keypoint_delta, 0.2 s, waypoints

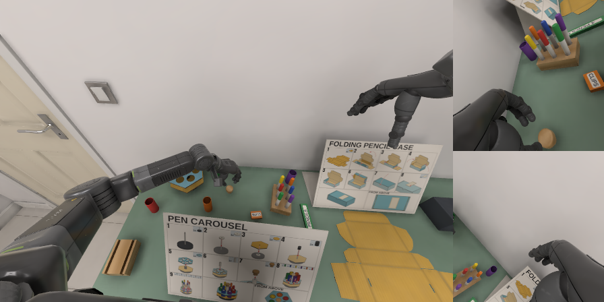R 335 231 305, 0 100 0, -17 0 98, 96, tips 15 -12 123, 21 106 124, 4 106 125, -13 107 122, -28 104 102. L 13 605 397, 0 100 0, -90 0 -43, 31, tips 15 -24 125, 24 -69 125, 7 -70 125, -10 -40 66, -22 -40 59. Base. Head 5 46. Camera 690, 0 72 69, 100 0 0

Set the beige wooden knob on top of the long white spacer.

R499500500500500500500499500t500500500r500500500 L500525499496500499504500504t500500500r500500500l500500500 B500500500 E500500
